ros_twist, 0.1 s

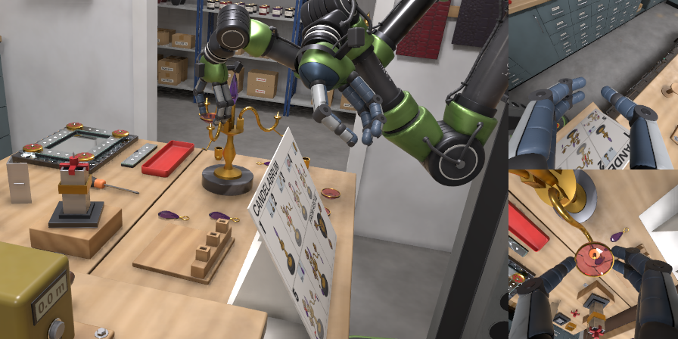R 647 -80 247, -2 -3 -100, -69 73 -1, 50, tips 0 -34 145, 12 34 146, -12 34 146. L 384 413 392, -45 62 -64, 82 57 -3, 22, tips 0 20 146, 12 -19 147, -12 -19 147. Base. Camera 535 1069 602, -1 -92 -39, -100 -3 9

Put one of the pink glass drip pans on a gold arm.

right_twist: {linear: {x: -0.001, y: 0.000, z: -0.020}, angular: {x: 0.00, y: 0.00, z: 0.00}}
right_gripper: {position: 0.035}
right_thumb: {thumb_x: 0.000, thumb_y: 0.000, thumb_z: 0.000}
right_index: {index_x: 0.000, index_y: 0.000, index_z: 0.000}
right_middle: {middle_x: 0.000, middle_y: 0.000, middle_z: 0.000}
left_twist: {linear: {x: 0.000, y: 0.000, z: 0.000}, angular: {x: 0.00, y: 0.00, z: 0.00}}
left_gripper: {position: 0.022}
left_thumb: {thumb_x: 0.000, thumb_y: 0.000, thumb_z: 0.000}
left_index: {index_x: 0.000, index_y: 0.000, index_z: 0.000}
left_middle: {middle_x: 0.000, middle_y: 0.000, middle_z: 0.000}
cmd_vel: {linear: {x: 0.000, y: 0.000}, angular: {z: 0.00}}
